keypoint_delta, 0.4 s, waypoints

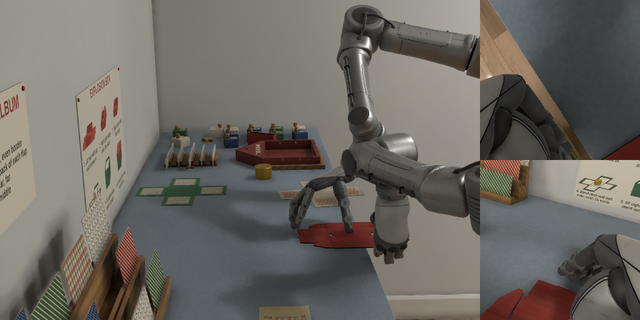R 169 565 1516, -11 90 -42, -99 -13 0, 104, tips 9 -10 133, 25 110 136, 7 112 135, -11 112 131. L 275 585 1404, 0 75 66, 0 -66 75, 0, tips 22 -48 87, 19 -52 135, 7 -47 80, -11 -43 71. Base. Camera 591, -1 26 97, 100 3 0

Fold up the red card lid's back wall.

R501509500495501500504501501t500501501i500502500m500500500r500500500 L501513516499500500499500500t500500500i500500500m500500500r500500500 B500500500
